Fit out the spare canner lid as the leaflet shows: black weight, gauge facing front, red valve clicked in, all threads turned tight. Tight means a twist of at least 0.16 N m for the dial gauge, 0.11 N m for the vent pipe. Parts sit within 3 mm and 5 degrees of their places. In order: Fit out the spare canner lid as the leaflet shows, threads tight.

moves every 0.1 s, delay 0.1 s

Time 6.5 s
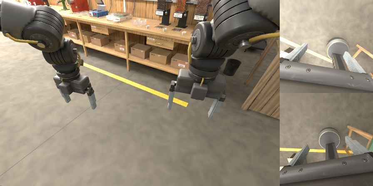C539 R540578323500600500595500470110e574479272 L443595348500600500596500470110e396498313 E517540

B540499469
B543499467
B547499466
R502500500 B549498463
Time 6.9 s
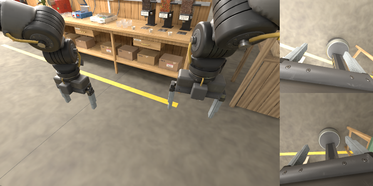C539 R540578323500600500595500470110e573479271 L443595347500600500596500470110e395498311 E517540

B553498460
L502500501 B555498459
B558498458
B562497454
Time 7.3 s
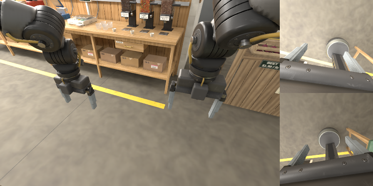C539 R541578323500600500595500470110e573479270 L443595348500600500596500470110e395498311 E517540

B564497453
B567497452
B568497452
B570496449
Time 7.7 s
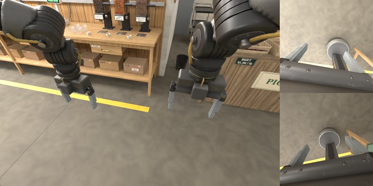C539 R541578323500600500595500470110e573479270 L444595347500600500596500470110e395498310 E517540

B572496447
B573496448
B576496447
B577496445
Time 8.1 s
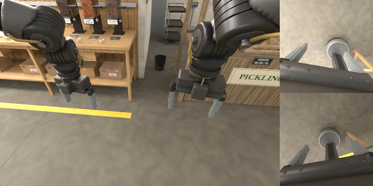C539 R541578323500600500595500470110e573479270 L444595348500600500595500470110e394498309 E517540

B578496444
B579495443
B580495442
B580495443
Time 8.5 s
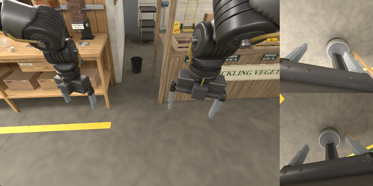C539 R541578323500600500595500470110e575479272 L444595348500600500595500470110e398498315 E517540

B580496444
B581495443
B581495441
B581495441
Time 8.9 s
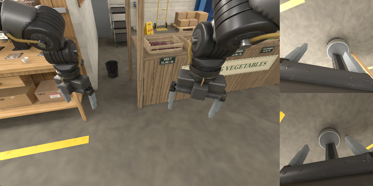C539 R541578323500600500595500470110e573479270 L444595348500600500595500470110e394498309 E517540

B581495443
B579496444
B578496445
B578496444
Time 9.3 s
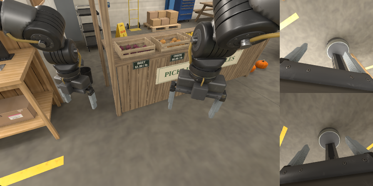C539 R541578322500600500595500470110e572479269 L443595347500600500595500470110e394498309 E517540

B576495444
B575496446
B574496448
B572496449
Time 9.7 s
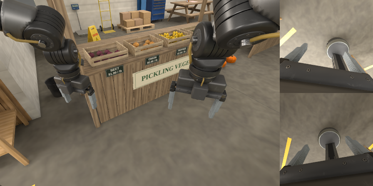C539 R541578323500600500595500470110e575479272 L443595347500600500596500470110e397498315 E517540

B570496449
B568496452
B566496454
B564497456
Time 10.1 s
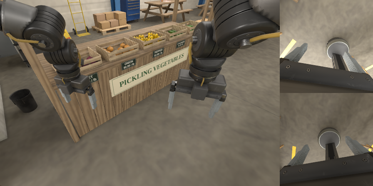C539 R541578323500600500595500470110e575479272 L444595348500600500595500470110e397498315 E517540

B561497460
B559497460
B555498462
L500499498 B552498466
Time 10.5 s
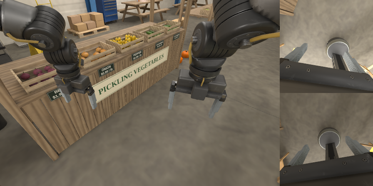C539 R541578322500600500595500470110e573479270 L444595347500600500595500470110e395498310 E517540

B550498467
B546498469
B543499473
B539499476
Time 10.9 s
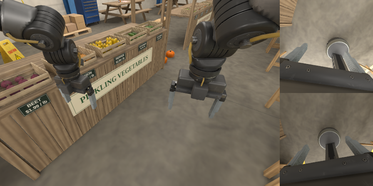C539 R541578323500600500595500470110e573479270 L443595347500600500596500470110e395498311 E517540

B536499477
B532499479
B529500482
R499500499 L499499498 B525500485
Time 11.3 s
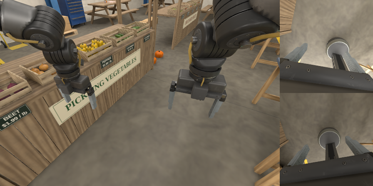C539 R541578323500600500595500470110e574479271 L443595347500600500596500470110e396498313 E517540

B521500487
R498499499 B517500488
L499500499 B514500491
B510500493
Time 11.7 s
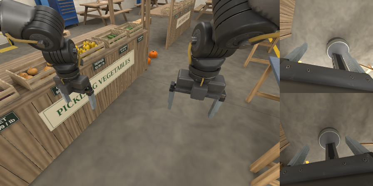C539 R540578323500600500595500470110e575479272 L443595347500600500595500470110e397498315 E517540

B506500495
B502500495
B503500492
L500499498 B506500485
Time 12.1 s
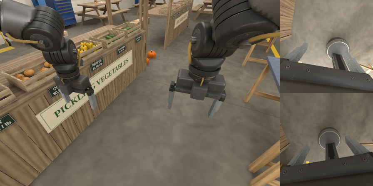C539 R540578323500600500595500470110e574479272 L443595347500600500596500470110e397498314 E517540

B511500477
B514500469
R503502502 L503501503 B519499461
B522499455
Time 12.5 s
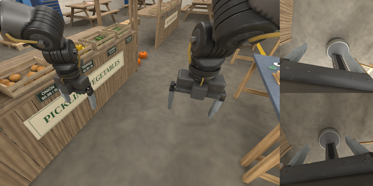C539 R540578323500600500595500470110e574479272 L443595347500600500596500470110e395498313 E517540

R502500500 B526499449
L501499500 B529499443
B532498435
L502500501 B535498429
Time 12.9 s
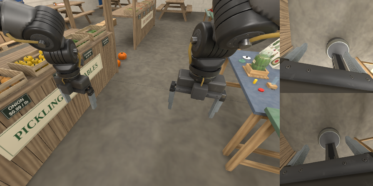C539 R541578323500600500595500470110e575479272 L444595348500600500596500470110e398498315 E517540

R502500500 B538498423
B539497421
B540497415
L502499499 B541497414
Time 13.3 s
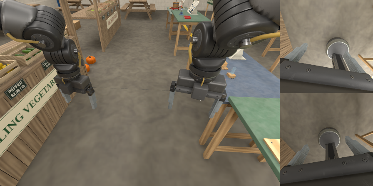C539 R541578323500600500595500470110e573479272 L444595347500600500596500470110e394498310 E517540

B542497413
B542496413
R501500499 B542496412
B542496414
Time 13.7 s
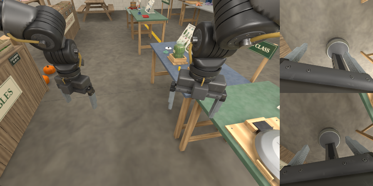C539 R541578323500600500595500470110e573479272 L444595347500600500596500470110e394498309 E517540

B540497419
L500499499 B539497421
B537497423
B535497428
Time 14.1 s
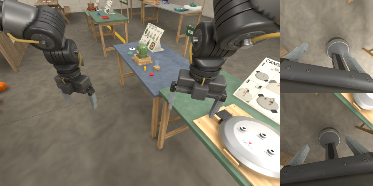C539 R541578322500600500595500470110e573479272 L444595348500600500595500470110e394498310 E517540

B532497435
B530498441
B526498447
B523498454
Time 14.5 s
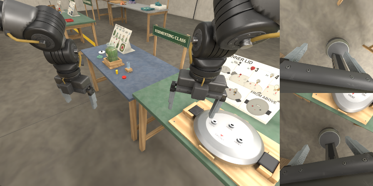C539 R541578322500600500595500470110e573479271 L444595347500600500596500470110e395498312 E517540

L498499498 B519498461
R499499499 B515499470
B510499478
R498499499 B506499486
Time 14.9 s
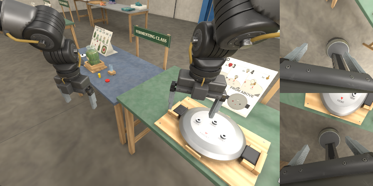C539 R540578322500600500595500470110e574479271 L443595347500600500596500470110e397497314 E517540

L497500498
R498500499 L498500498
hold
hold
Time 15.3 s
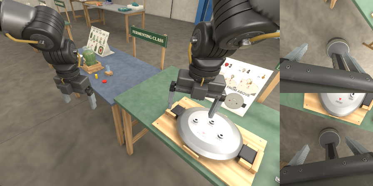C539 R540578323500600500595500470110e575479272 L443595347500600500596500470110e397498315 E517540

hold
hold
hold
hold
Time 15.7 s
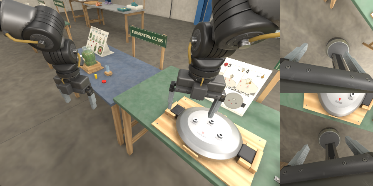C539 R540578323500600500595500470110e574479272 L443595347500600500596500470110e397498315 E517540

B500500500
E490500
E465498
E431497
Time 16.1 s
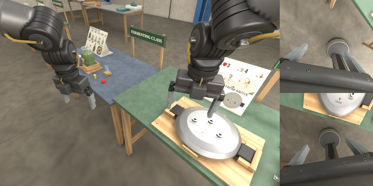C539 R539578323500600500596500472110e574479273 L441595346500600500596500472110e395498313 E517540

E398495
E378495
E376495
E393495
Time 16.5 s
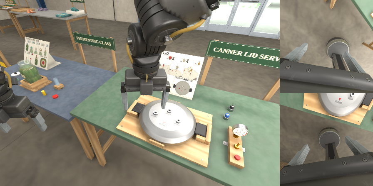C538 R492579329500600500598500518110e546480301 L395596306500600500598500518110e369498256 E490539

E426497
hold
hold
hold
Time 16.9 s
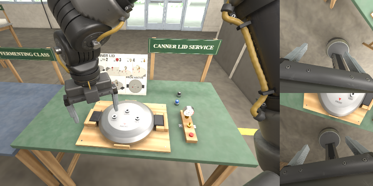C538 R467579324500600500591500542110e527480309 L379596277500600500591500542110e366498222 E476538

hold
hold
hold
R512505504500507500460
R525511509500514500460
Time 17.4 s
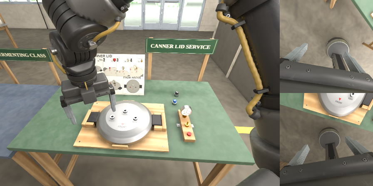C537 R467579324500600500591500541110e527480310 L378596276500600500590500543110e366498221 E475538

R542519515500524500460
R554524520500531500460e545517541
R564528523500537500460e557528551
R568529524500539500469e566539555
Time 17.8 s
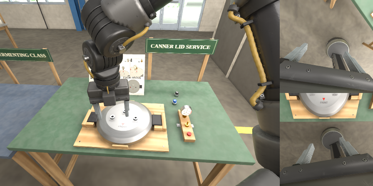C537 R486588331500600500600500504063e543485324 L378596276500600500590500543110e366498221 E475538

R569530525500539500500e566540545
R569530524500540500500e568543537
R567530523500539499500e566542527
R567530523500539499500e567544519
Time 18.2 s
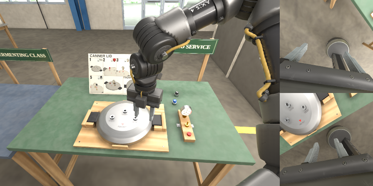C538 R509598339499600500591501459046e562497336 L378596276500600500590500543110e366498220 E475538

R568530524500539499500e567544511
R568530524500540500500e568546503
R569530525500540499500
R568530525501540499500
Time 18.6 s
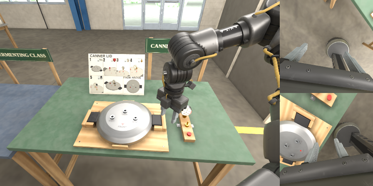C538 R535609348499600499558500419046e588514341 L378596276500600500590500543110e366498220 E475538

R567530524501539499500
R564531523501538500500
R555533520500532500500
R543535516500525500500
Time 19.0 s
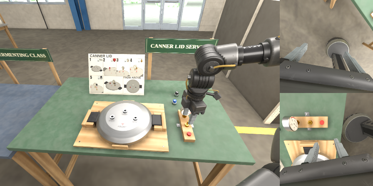C538 R560621357500600500511500401046e610529336 L378596276500600500590500543110e366498220 E475538

R524534510500514499500
R509529505501506499500
R500518502
R499507500
